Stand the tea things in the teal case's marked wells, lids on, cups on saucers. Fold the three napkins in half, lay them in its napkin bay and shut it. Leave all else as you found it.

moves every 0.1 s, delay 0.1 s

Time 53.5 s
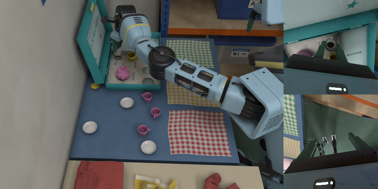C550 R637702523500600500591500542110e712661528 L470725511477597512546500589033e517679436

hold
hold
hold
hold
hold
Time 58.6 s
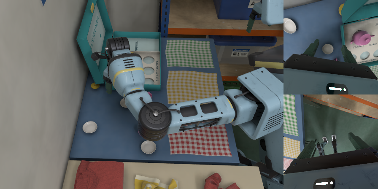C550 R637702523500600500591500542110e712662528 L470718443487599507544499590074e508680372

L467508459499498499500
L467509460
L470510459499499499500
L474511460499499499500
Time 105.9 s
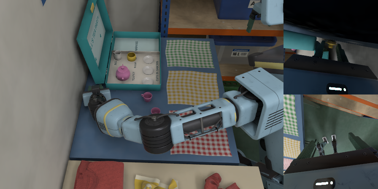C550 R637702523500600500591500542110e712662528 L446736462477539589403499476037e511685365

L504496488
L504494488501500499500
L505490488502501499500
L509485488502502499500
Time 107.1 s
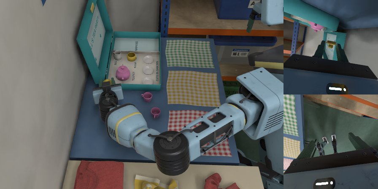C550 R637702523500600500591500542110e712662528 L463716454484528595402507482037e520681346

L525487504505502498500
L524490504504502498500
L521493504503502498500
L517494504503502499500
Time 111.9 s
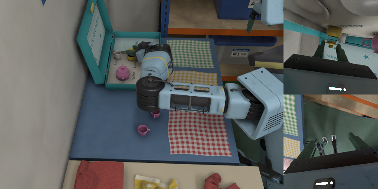C550 R637702523500600500591500542110e712662528 L485725512431538561434500425037e507685405

L500506500
L500506500
L500506500
L500505500
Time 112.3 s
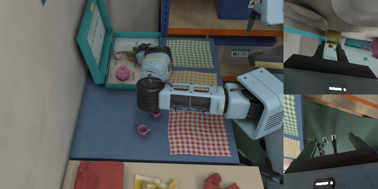C550 R637702523500600500591500542110e712662528 L485727512431538561433499425037e507686406

L500503500
L500502500
hold
L500501500
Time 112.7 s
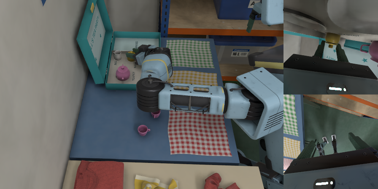C550 R637702523500600500591500542110e712662528 L485729512431538561434500425037e507687406

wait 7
L500501500500500500513
hold
hold
L500499500
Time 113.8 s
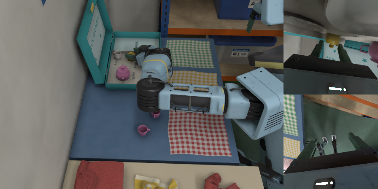C550 R637702523500600500591500542110e712662528 L485729512431538561434499425050e507687406

L500498500
L500493500
L500488500
L500482500e499490497
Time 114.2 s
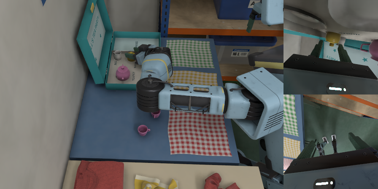C550 R637702523500600500591500542110e712662528 L485727512431538561433499425050e507687406

L501479499
L504478497
L506481495
L505485495
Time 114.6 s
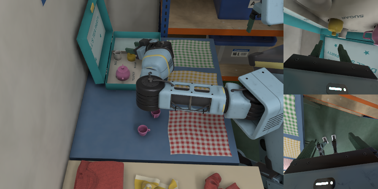C550 R637702523500600500591500542110e712662528 L486719511431538561433499425050e506683404

L504491497
L502496499
hold
hold
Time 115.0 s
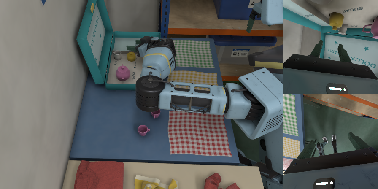C550 R637702523500600500591500542110e712662528 L487715510431538561433499425050e506682402

L501499495501498497500
L503498490503494493500
L505496486504491490500
L507496483505489488503
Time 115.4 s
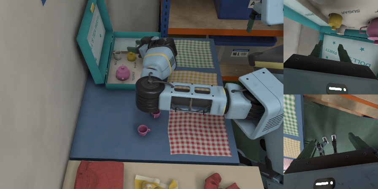C550 R637702523500600500591500542110e712662528 L488715507430541559438506422050e506681401

L507496481506488487500
L507497480505488487500
L506498480505488487500
L506498481505488487500
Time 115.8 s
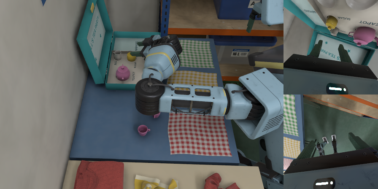C550 R637702523500600500591500542110e712662528 L491713498429550550455523414053e506681398

L507498480505488486500
L507498480505488486500
L506499480506488487500e500494489
L507500480506488487503e500495488
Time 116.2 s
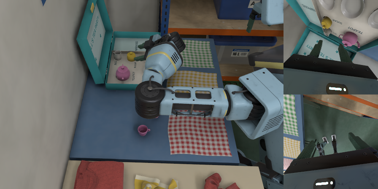C550 R637702523500600500591500542110e712662528 L494712490432560542477538410053e506680394

L507501479505487487500
L507501479504488487500
L505501479504487487500
L505502478504486488500
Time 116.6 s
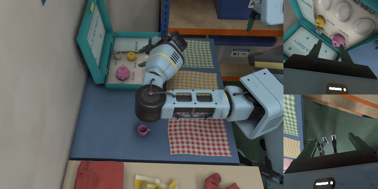C550 R637702523500600500591500542110e712662528 L497712481438570536502547412056e506679389

L506502478504486488500
L506502478504486488500
L506502478503486489500
L505503477503485489500
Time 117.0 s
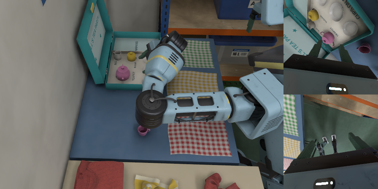C550 R637702523500600500591500542110e712662528 L500713471444578528529550418056e506679383

L506503477503485488500
L506503477503486488500
L506503478504486488500
L506503478504486488500
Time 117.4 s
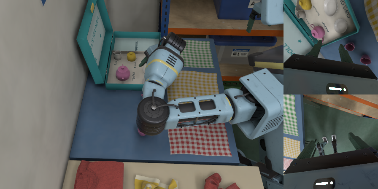C550 R637702523500600500591500542110e712662528 L502715461453586521554546430056e507679377

L506502478503486488500
L506502479503486489500
L506503479502485489500
L507503478500485489500
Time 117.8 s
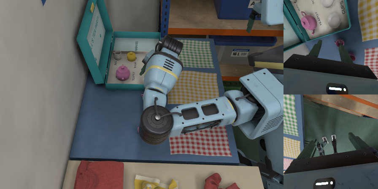C550 R637702523500600500591500542110e712662528 L505716451464592517575539446056e509679369

L508503478499485489500
L508503479500484489500
L508503479500484490500
L508503479500484490500
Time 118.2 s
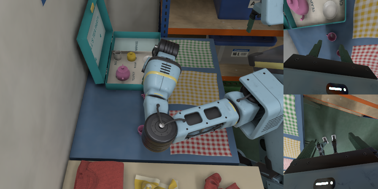C550 R637702523500600500591500542110e712662528 L508717442477597510591525466056e512680362

L508504480500485489500
L507505480500485489500
L506506480500485489500
L505508480500485490500
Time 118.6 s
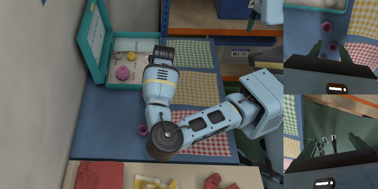C550 R637702523500600500591500542110e712662528 L511719433490599507599511488056e515680355

L504510482499488492500e509505484
L502512485499492494500
L501515489500496497500
L500517492
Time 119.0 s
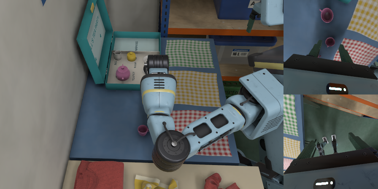C550 R637702523500600500591500542110e712662528 L513724426500600505600500504056e519681348

L500511495
L500504498
hold
hold
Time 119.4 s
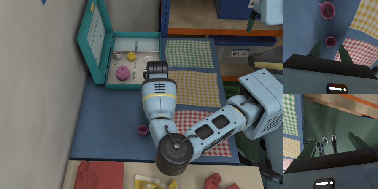C550 R637702523500600500591500542110e712662528 L513728424500600505600500504056e521681345

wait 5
L501503500e500494500
L501507500
L502511500
L502513500
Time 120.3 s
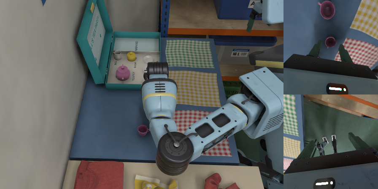C550 R637702523500600500591500542110e712661527 L513730424500600505600500504056e521680344

L501513501
L500513501
L500510500
L500507500
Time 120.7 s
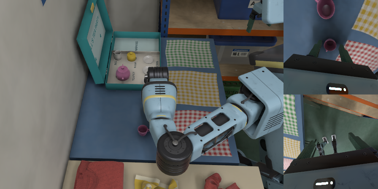C550 R637702523500600500591500542110e712661527 L513735424500600505600500504056e521680345

hold
hold
hold
L499500500500500500497
hold
